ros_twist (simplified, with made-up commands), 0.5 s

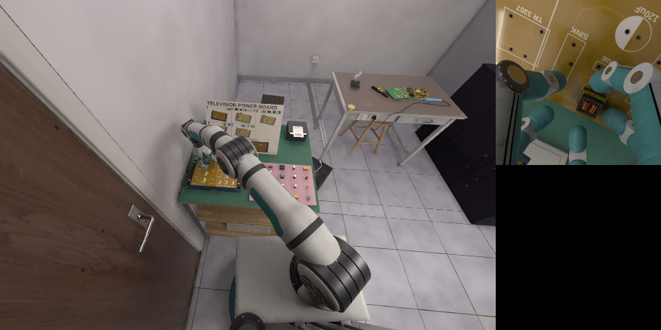R 648 396 52, 3 -15 -99, 56 82 -11, 49, tips 0 -31 147, 29 -10 146, 18 28 147, -20 26 147, -30 -10 147. Base. Camera 16 189 896, 58 -1 -82, -2 -100 0

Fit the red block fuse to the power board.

twist: {linear: {x: -0.008, y: -0.099, z: 0.055}, angular: {x: 0.03, y: 0.02, z: 0.21}}
gripper: {position: 0.037}
thumb: {thumb_x: 0.000, thumb_y: 0.014, thumb_z: 0.000}
index: {index_x: -0.011, index_y: 0.004, index_z: 0.000}
middle: {middle_x: -0.003, middle_y: -0.015, middle_z: -0.003}
ring: {ring_x: 0.006, ring_y: -0.008, ring_z: 0.000}
little: {little_x: 0.009, little_y: 0.004, little_z: -0.002}
cmd_vel: {linear: {x: 0.000, y: 0.000}, angular: {z: 0.000}}
